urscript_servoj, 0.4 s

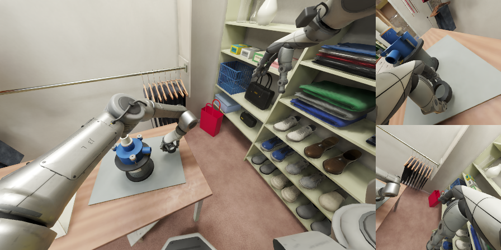R joints 64 84 -17 113 -94 100 -138, 499 -324 527, 0 0 -100, 100 0 0, 104, tips 9 -10 133, 25 112 135, 7 113 135, -11 113 131. L joints 90 7 -117 47 -78 90 -26, 623 25 70, 0 0 -100, 17 -99 0, 52, tips 13 -17 134, 26 -84 136, 7 -85 135, -11 -45 61. Torso joints 765. Base. Camera 139 -14 699, 73 -10 -68, -13 -99 0
servoj([1.1173, 1.4705, -0.2980, 1.9668, -1.6332, 1.7470, -2.4045]) # right
rq_move(0) # right
set_thumb([0.009, -0.010, 0.133]) # right
set_index([0.025, 0.112, 0.135]) # right
set_middle([0.007, 0.113, 0.135]) # right
set_ring([-0.011, 0.113, 0.131]) # right
servoj([1.5639, 0.1228, -2.0338, 0.8158, -1.3666, 1.5646, -0.4552]) # left
rq_move(128) # left
set_thumb([0.013, -0.017, 0.134]) # left
set_index([0.026, -0.084, 0.136]) # left
set_middle([0.007, -0.085, 0.135]) # left
set_ring([-0.011, -0.045, 0.061]) # left
set_torso([0.765])
set_base([0.000, 0.000, 0.0000])

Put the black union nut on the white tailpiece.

servoj([1.1177, 1.4698, -0.2989, 1.9655, -1.6341, 1.7471, -2.4055]) # right
servoj([1.6736, 0.2258, -1.9710, 0.9244, -1.2765, 1.6808, -0.3548]) # left
rq_move(164) # left
set_thumb([0.013, -0.036, 0.131]) # left
set_index([0.025, -0.075, 0.134]) # left
set_middle([0.006, -0.076, 0.133]) # left
set_ring([-0.011, -0.047, 0.061]) # left
